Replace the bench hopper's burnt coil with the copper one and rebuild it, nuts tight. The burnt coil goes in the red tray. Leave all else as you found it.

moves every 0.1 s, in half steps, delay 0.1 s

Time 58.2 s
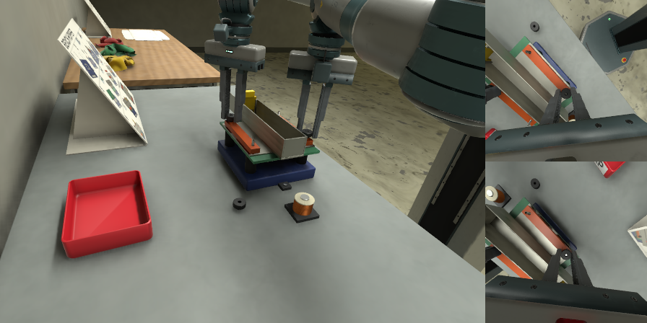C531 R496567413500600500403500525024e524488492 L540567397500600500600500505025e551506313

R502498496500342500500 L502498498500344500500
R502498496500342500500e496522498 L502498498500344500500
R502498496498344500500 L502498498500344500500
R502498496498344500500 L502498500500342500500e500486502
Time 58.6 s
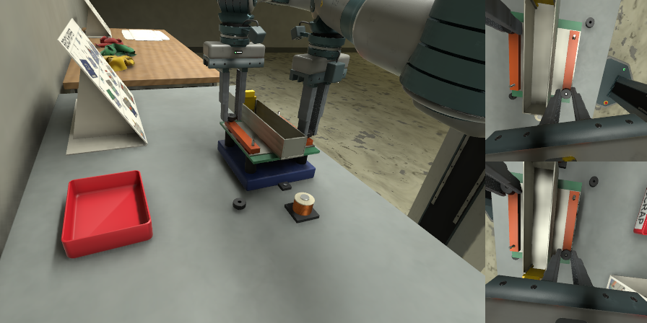C531 R495567413500600501418501443024e523491493 L540567397500600500562500578025e551505313

R504498498498344500500 L502498500500342500500
R504498498498342500500e498514500 L502498500500342500500
R504498498498342500500 L502498500500344500500
R504498498500348500500 L502498500500348500500
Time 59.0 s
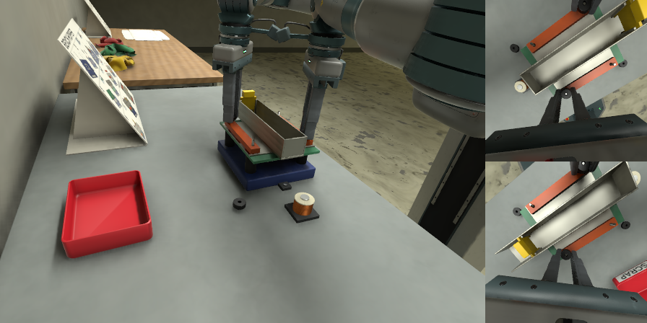C531 R495567413500600500489500401024e523493493 L540567396500600500481500598025e551502313

R504498498500386500500 L502498500500386500500
R504498498500438500510 L502498500500438500510
R504498500500514500509 L502498500500514500508
R504498500498578500500 L502498500500580500500
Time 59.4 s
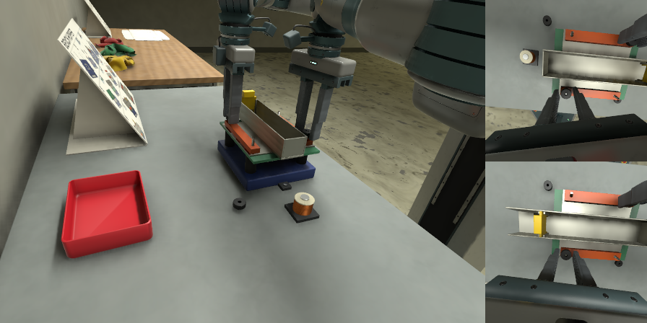C531 R495567413500600501533501405034e523494493 L540566396500600500441500580033e551502313

R502498500498624500500e502488500 L502500500500626500500
R502498500498646500500 L502500500500646500500
R502498500500654500500 L502500500500654500500
R502498500500656500500 L502498500500656500500e500510498
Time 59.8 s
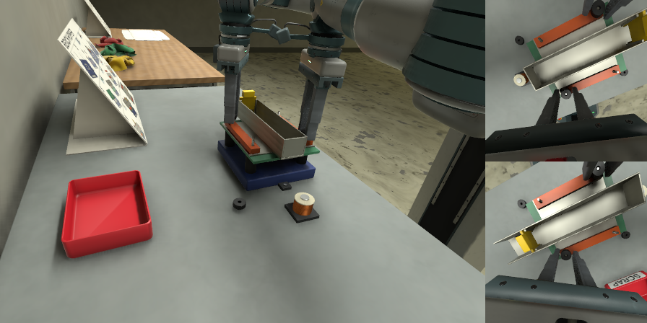C531 R495567413500600500463500407033e523492493 L540567396500600500508500600033e551504313

R502498500500658500500 L502498500500656500500
R502498500500658500500 L502498500500656500500
R502498500500658500500 L502498500500656500500
R502498500500656500500e502484492 L502498500500658500500
